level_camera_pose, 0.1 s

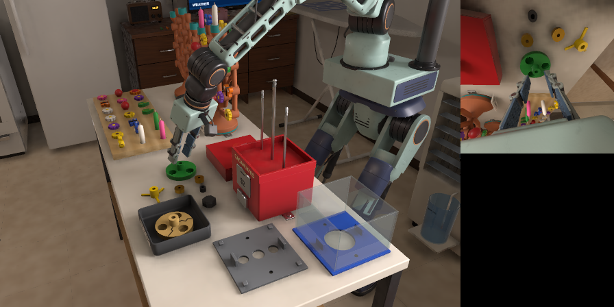R -146 513 885, -32 91 27, -66 -1 -75, 38. Base. Camera 578, -1 51 86, 100 3 0
R463628471468591527434499425038 B500500500

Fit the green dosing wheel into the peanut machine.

R463629471468591527434499425038
